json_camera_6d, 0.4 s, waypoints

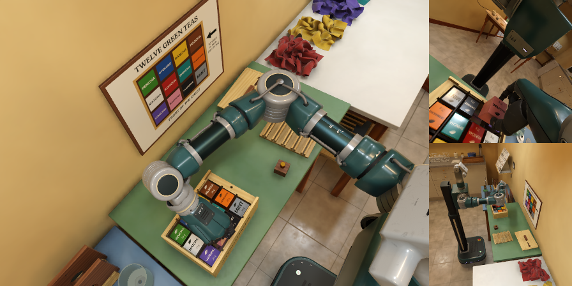R 9 214 724, 11 55 83, 83 41 -38, 25, tips 15 18 124, 15 72 125, 7 44 63, -10 42 56, -22 42 51. Base. Camera 887, -9 -52 -85
{"arm": {"position": [0.009, 0.214, 0.724], "rotation": [0.550, -0.729, 0.408, 0.829, 0.413, -0.378], "gripper": 0.025, "thumb": [0.015, 0.018, 0.124], "index": [0.015, 0.072, 0.125], "middle": [0.007, 0.044, 0.063], "ring": [-0.010, 0.042, 0.056], "little": [-0.022, 0.042, 0.051]}, "base": [0.000, 0.000, 0.000]}

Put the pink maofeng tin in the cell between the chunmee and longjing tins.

{"arm": {"position": [0.009, 0.218, 0.730], "rotation": [0.546, -0.731, 0.408, 0.830, 0.407, -0.381], "gripper": 0.010, "thumb": [0.016, 0.029, 0.123], "index": [0.016, 0.060, 0.123], "middle": [0.007, 0.045, 0.062], "ring": [-0.010, 0.042, 0.057], "little": [-0.021, 0.041, 0.052]}, "base": [0.000, 0.000, 0.000]}
